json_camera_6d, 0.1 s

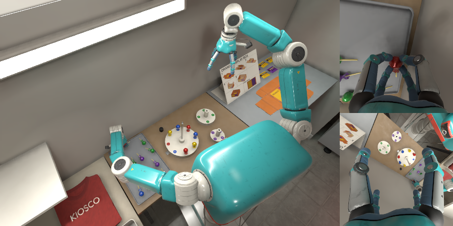R 243 -230 866, 3 62 78, -89 37 -26, 126, tips 0 -73 123, 72 0 123, 0 72 123, -72 0 123. L -323 221 1267, -6 54 84, -100 -8 -1, 24, tips 0 18 123, 20 0 123, 0 -19 124, -17 0 123. Base. Camera 1163, -3 -62 -79
{"right": {"position": [0.243, -0.230, 0.866], "rotation": [0.454, 0.689, -0.565, -0.891, 0.375, -0.258], "gripper": 0.126, "thumb": [0.000, -0.073, 0.123], "index": [0.072, 0.000, 0.123], "middle": [0.000, 0.072, 0.123], "ring": [-0.072, 0.000, 0.123]}, "left": {"position": [-0.323, 0.221, 1.267], "rotation": [-0.064, 0.838, -0.543, -0.996, -0.084, -0.012], "gripper": 0.024, "thumb": [0.000, 0.018, 0.123], "index": [0.020, 0.000, 0.123], "middle": [0.000, -0.019, 0.124], "ring": [-0.017, 0.000, 0.123]}, "base": [0.000, 0.000, 0.000]}

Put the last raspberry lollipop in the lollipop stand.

{"right": {"position": [0.243, -0.230, 0.866], "rotation": [0.454, 0.689, -0.565, -0.891, 0.375, -0.258], "gripper": 0.126, "thumb": [0.000, -0.073, 0.123], "index": [0.072, 0.000, 0.123], "middle": [0.000, 0.072, 0.123], "ring": [-0.072, 0.000, 0.123]}, "left": {"position": [-0.305, 0.216, 1.248], "rotation": [0.136, 0.772, -0.621, -0.990, 0.118, -0.071], "gripper": 0.009, "thumb": [0.000, 0.007, 0.118], "index": [0.005, 0.000, 0.116], "middle": [0.000, -0.002, 0.116], "ring": [-0.004, 0.000, 0.116]}, "base": [0.000, 0.000, 0.000]}
